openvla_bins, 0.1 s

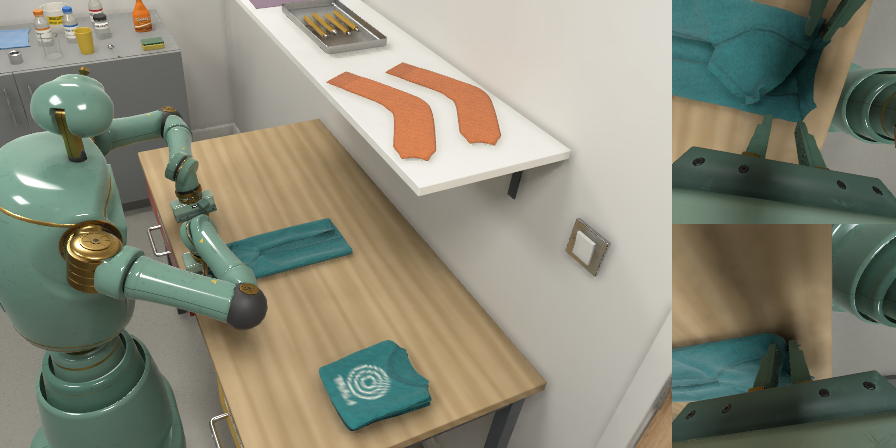R -328 145 1589, -2 59 81, -92 30 -24, 15. L -371 33 1669, 15 84 52, -90 33 -28, 32. Base. Camera 1142, 3 -78 -62

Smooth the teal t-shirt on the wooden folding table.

127 128 128 128 128 128 69 126 129 128 130 127 128 93 128 128 128
